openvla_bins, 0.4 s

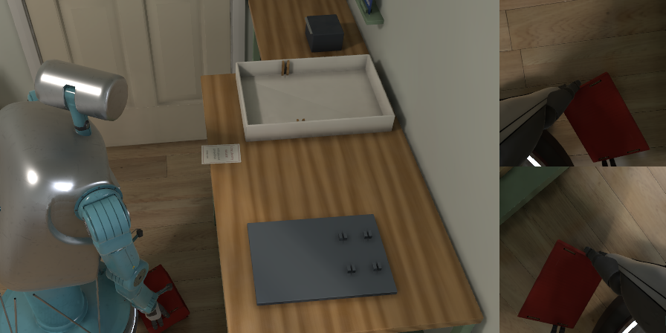R -349 475 2143, -21 -27 94, 15 94 30, 30, tips 56 104 75, 27 144 96, 5 154 101. L -394 421 2196, 60 80 -3, 35 -29 -89, 30, tips 55 -104 74, 26 -143 97, 5 -155 100. Base. Camera 2049, 1 -68 -73

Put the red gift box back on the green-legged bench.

128 128 128 128 128 128 78 128 128 128 128 128 128 128 127 129 128 128 128 128 128 128 36 128 128 128 128 128 128 128 135 134 128 128 128
